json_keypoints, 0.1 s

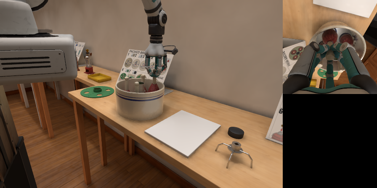R 522 277 1067, 1 0 -100, -95 32 -1, 12, tips 0 -14 145, 14 -4 146, 8 12 145, -8 11 145, -13 -4 145. Base. Camera 170 -446 1269, 34 87 -36, 93 -36 2
{"arm": {"points": [521.7, 276.7, 1186.6, 537.7, 271.6, 1066.7, 507.1, 282.0, 1066.5], "thumb": [0.0, -14.3, 145.4], "index": [14.4, -4.3, 145.7], "middle": [8.3, 11.9, 145.4], "ring": [-8.1, 11.2, 145.3], "little": [-13.5, -4.2, 145.5]}, "base": [0.0, 0.0, 0.000]}

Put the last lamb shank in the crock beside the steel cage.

{"arm": {"points": [520.8, 276.2, 1151.4, 531.5, 273.4, 1031.5, 512.5, 279.8, 1031.3], "thumb": [0.0, -2.0, 138.4], "index": [-2.7, 3.3, 133.8], "middle": [-0.7, -3.0, 134.6], "ring": [1.5, -2.2, 135.4], "little": [4.0, 1.3, 134.4]}, "base": [0.1, 0.0, 0.000]}
